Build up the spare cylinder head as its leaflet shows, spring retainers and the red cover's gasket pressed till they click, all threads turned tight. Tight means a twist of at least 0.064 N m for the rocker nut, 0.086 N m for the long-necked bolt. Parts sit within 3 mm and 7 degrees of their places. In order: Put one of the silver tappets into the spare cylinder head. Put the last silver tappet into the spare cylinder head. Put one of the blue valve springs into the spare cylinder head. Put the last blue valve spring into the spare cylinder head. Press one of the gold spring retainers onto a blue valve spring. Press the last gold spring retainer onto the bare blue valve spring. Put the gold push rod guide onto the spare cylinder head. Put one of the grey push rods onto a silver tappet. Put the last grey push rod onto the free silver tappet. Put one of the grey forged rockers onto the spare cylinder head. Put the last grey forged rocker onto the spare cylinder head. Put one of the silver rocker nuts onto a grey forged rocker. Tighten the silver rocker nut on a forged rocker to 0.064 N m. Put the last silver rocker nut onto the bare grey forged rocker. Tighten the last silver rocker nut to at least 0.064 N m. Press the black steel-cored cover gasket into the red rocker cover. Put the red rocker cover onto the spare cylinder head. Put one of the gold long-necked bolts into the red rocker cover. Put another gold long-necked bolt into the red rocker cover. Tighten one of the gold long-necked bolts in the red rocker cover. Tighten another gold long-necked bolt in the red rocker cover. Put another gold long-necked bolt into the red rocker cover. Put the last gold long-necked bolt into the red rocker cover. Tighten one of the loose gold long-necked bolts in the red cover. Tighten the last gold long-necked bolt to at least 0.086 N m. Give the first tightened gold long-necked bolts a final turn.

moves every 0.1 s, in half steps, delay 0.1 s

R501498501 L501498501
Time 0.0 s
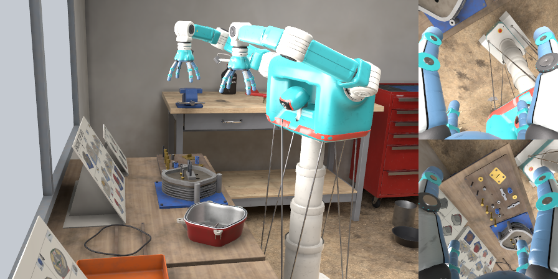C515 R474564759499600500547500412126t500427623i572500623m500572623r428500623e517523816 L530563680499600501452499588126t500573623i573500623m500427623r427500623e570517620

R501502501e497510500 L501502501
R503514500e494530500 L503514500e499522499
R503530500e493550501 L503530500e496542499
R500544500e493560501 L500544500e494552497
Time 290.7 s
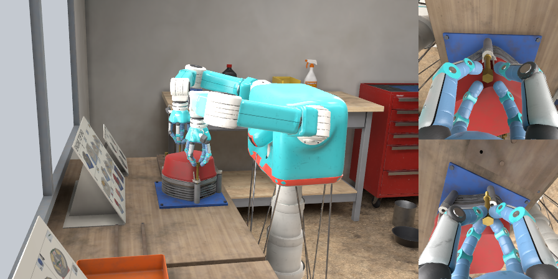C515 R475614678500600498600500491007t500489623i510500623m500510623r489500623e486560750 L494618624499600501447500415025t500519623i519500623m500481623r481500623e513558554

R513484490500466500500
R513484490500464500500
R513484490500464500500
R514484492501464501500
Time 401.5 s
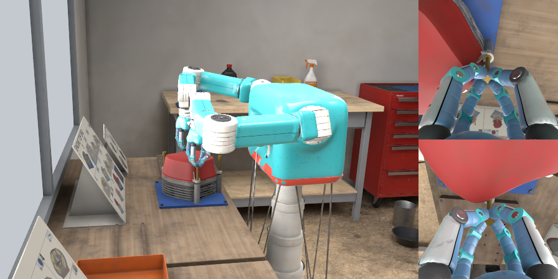C515 R481620674499600499413500550006t500493622i509500623m500513624r490500623e484563746 L494620624499600501590501456008t500509623i511500622m500489623r490500622e511574554

R501498501499538499500i467502470m500463469r535502470
R500498503499548499500i467502471r535502470
R500496503500548500500t500520485i467502471r535502470
R500496503500536500500i467502471r535502470
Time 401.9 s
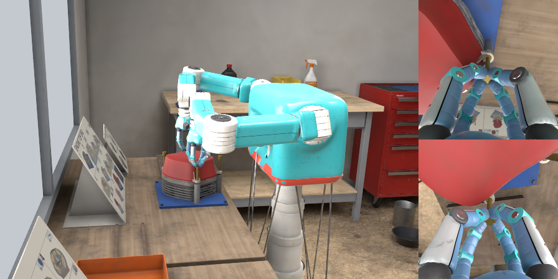C515 R481620674499600498432500574006t500493622i509500623m500513624r490500623e484563746 L494620624499600501590501456008t500509623i511500622m500489623r490500622e511574554

R501498501500488500500i467502471r535502470
Ri467502471r535502470
Ri467503470r535503470
Ri467503470r535503470
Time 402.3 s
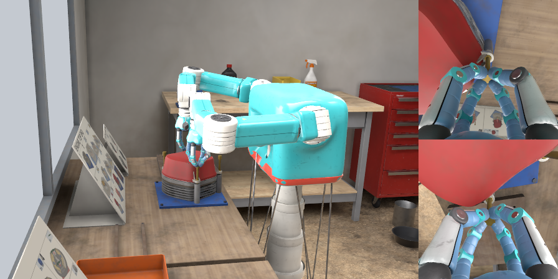C515 R481620674499600499429500570006t500493622i509500623m500513624r490500623e484563746 L494620624499600501590501456008t500509623i511500622m500489623r490500622e511574554

Ri467503470r535503470
Rt500514491i476502483m500473482r525502483 Lt500483490i476500483m500525483r522500485
R501496501t500503498i494501497m500493497r507501497 L501496501t500496498i494500497m500507497r506500497
R501492501t500499500i501500500m500501500r499500500 L501492501t500501500i501500500m500499500r499500500
R501482501t500498500i502500500m500502500r498500500 L501482501t500502500i502500500m500498500r498500500
R501468501t500497499i503500499m500502499r497500499 L501468501t500503499i503500499m500497499r497500499
R501450501t500495500i505500499m500504499r495500499 L503450500t500505499i505500499m500495499r495500499
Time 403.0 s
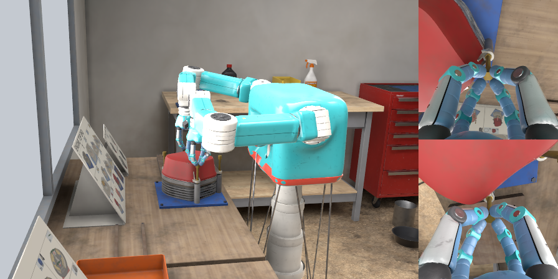C515 R481616674499600498429500570011t500490622i512500623m500516624r487500624e485561746 L494616624499600501589501455013t500512623i513500623m500486623r488500622e511573554

R503438509t500486501i514500500m500512499r487500499 L506436492t500514500i513500500m500487500r486500500
R502430525t500478502i521500501m500519500r480500500 L513430476t500521500i521500501m500480500r479500501
R505434548t500473501i526500501m500524500r475500500 L522434459t500525500i526500501m500475500r474500501e526442461
R506448572t500472500i528500500m500527500r472500500 L532448438t500526500i528500501m500472500r472500501e541446441
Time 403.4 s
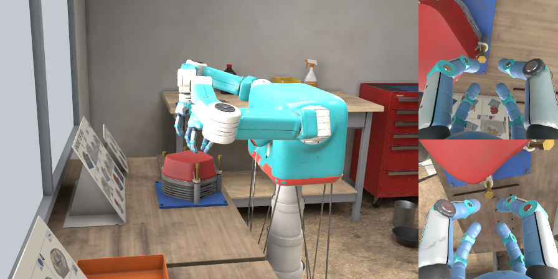C515 R481603679499600498429501570050t500468624i531500623m500532623r469500623e488554752 L497603619499600501589501455052t500533623i532500623m500468623r469500623e514563549

R508466589t500480500i521500500r479500500 L541462421t500518500i520500500m500480500
R508476592 L542472417t500510500r488500500
R507478585 L538476424
R506482569 L532480441
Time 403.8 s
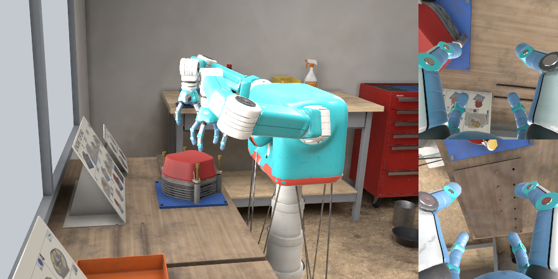C515 R482597699499600498429500570089t500449624i551500624m500551623r449500623e500552769 L505596602499600501589502455089t500551623i551500623m500449623r450500623e526559534

R503488547 L522486459
R501492521 L510492479
L503498494
hold
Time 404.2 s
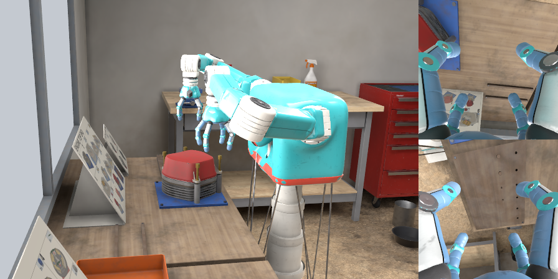C515 R483595705499600498429500570090t500449624i551500624m500552623r448500623e504551774 L508594596499600501589501455090t500551623i552500623m500449623r449500623e530558529

R503498500
hold
hold
hold
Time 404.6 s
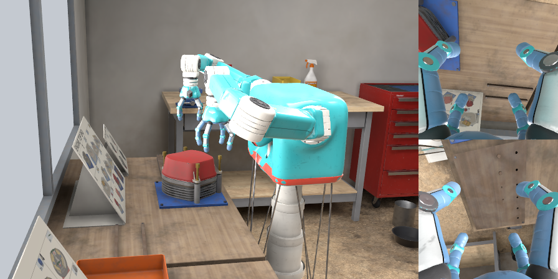C515 R483595705499600498429500570090t500449624i551500624m500552623r448500623e504551774 L508594596499600501589501455090t500551623i552500623m500449623r449500623e530558529

hold
hold
hold
hold
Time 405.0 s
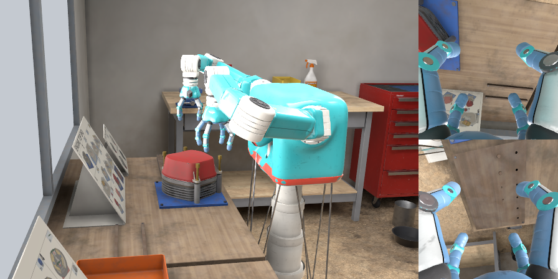C515 R483595705499600498429500570090t500449624i551500624m500552623r448500623e504551774 L508594596499600501589501455090t500551623i552500623m500449623r449500623e530558529

hold
hold
hold
hold
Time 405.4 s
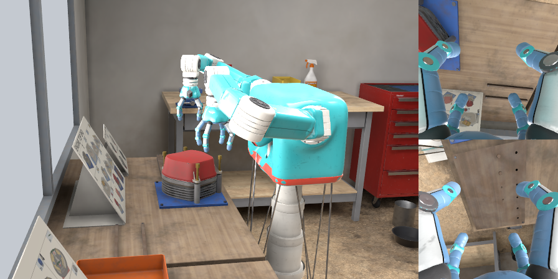C515 R483596705499600498429500570090t500449624i551500624m500552623r448500623e504551774 L508594596499600501589501455090t500551623i552500623m500449623r449500623e530558529

done
